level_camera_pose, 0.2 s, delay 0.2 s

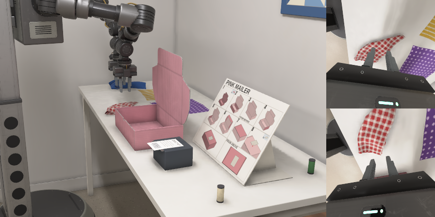R -187 504 1991, -1 100 5, 94 -1 33, 31. L -225 505 2136, 4 100 -3, 94 -2 34, 31. Base. Camera 1412, 0 29 96, 100 -1 0
R453626748499600505594499533031 L444626784504600497594498534031 B500500500

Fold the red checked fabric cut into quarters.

R451633748500600502600500504031 L454634790502600499600498504031
